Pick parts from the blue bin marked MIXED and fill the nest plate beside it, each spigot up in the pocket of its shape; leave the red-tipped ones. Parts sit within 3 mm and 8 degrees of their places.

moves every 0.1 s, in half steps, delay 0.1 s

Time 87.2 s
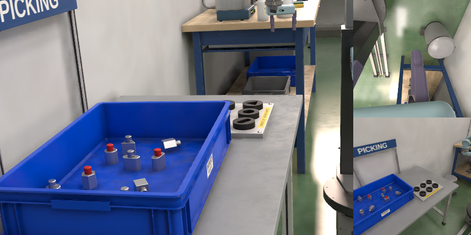C518 R588589774498600498400498496072e648481770

hold
B503500498
B509500491
B519500483
B529500474
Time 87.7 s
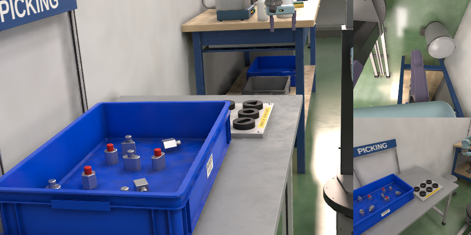C518 R587589774498600498400498498072e648481769

B538500466
B546502459
B553504453
B559505448
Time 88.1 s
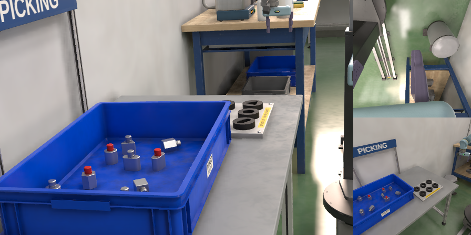C518 R583589769498600498400498508072e642481758

B563508444
B566512441
B567515440
B566518440
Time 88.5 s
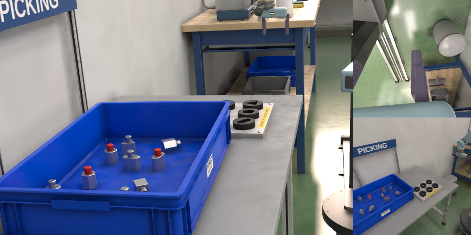C518 R578589759498600498403498525072e634481740

B564521441
B560522444
B554522448
B548523453
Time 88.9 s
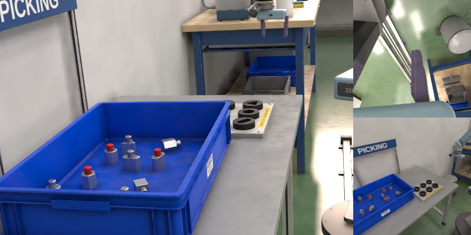C518 R575589749497600499409498542072e627481720

B541522459
B532518466
B524514474
B516510483
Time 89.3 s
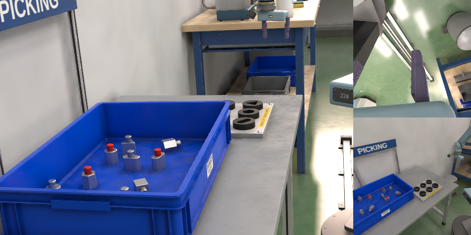C518 R576589742497600499415498552072e623481706

B508506491
B504503495
B507505492
B515510483
